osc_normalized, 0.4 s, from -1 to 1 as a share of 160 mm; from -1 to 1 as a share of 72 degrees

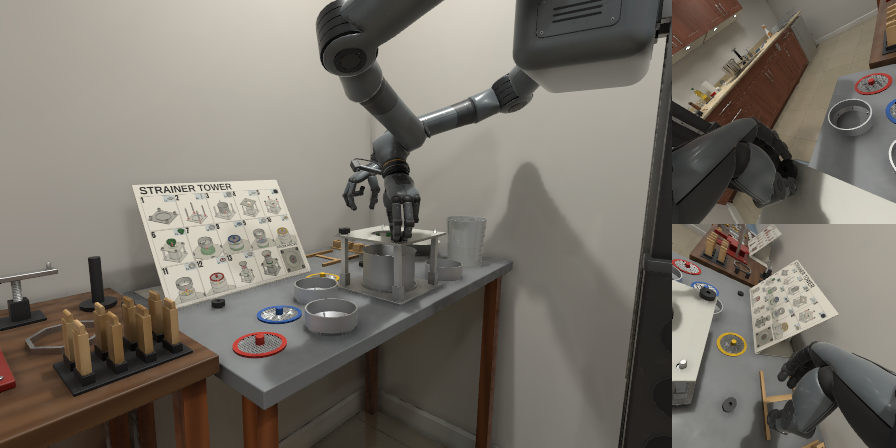R 625 -226 187, -1 -2 -100, 67 74 -2, 40, tips 16 18 123, 26 75 124, 6 75 125, -13 40 67. L 370 20 160, -3 1 -100, 73 -68 -3, 21, tips 16 -29 123, 25 -68 124, 6 -66 124, -14 -43 57. Base. Camera -35 775 312, 60 -79 -15, -80 -61 0

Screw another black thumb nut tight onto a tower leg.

[0.000, 0.000, 0.000, 0.000, 0.000, 0.000, 0.15, 0.000, 0.000, 0.000, 0.000, 0.000, 0.000, 0.000, 0.000, 0.000, 0.000, 0.000, 0.000, 0.002, -0.002, 0.000, -0.003, 0.007, -0.250, 0.86, 0.000, 0.000, 0.000, 0.000, 0.000, 0.000, 0.000, 0.000, 0.000, 0.000, 0.000, 0.000, 0.000, 0.000, 0.000]
